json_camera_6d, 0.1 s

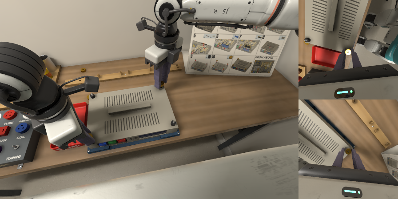R 47 -68 510, 0 58 82, 68 -60 43, 31. L -185 112 384, 0 57 82, 58 67 -46, 22. Base. Head -10 55. Camera 464, 0 -57 -82
{"right": {"position": [0.047, -0.068, 0.510], "rotation": [-0.735, -0.555, 0.389, 0.678, -0.600, 0.425], "gripper": 0.031}, "left": {"position": [-0.185, 0.112, 0.384], "rotation": [0.812, -0.478, 0.335, 0.583, 0.668, -0.462], "gripper": 0.022}, "base": [0.000, 0.000, 0.000], "head": [-0.173, 0.961]}

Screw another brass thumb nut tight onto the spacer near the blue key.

{"right": {"position": [0.047, -0.068, 0.509], "rotation": [-0.735, -0.559, 0.385, 0.678, -0.603, 0.420], "gripper": 0.000}, "left": {"position": [-0.184, 0.112, 0.383], "rotation": [0.812, -0.478, 0.334, 0.583, 0.668, -0.462], "gripper": 0.037}, "base": [0.000, 0.000, 0.000], "head": [-0.173, 0.961]}
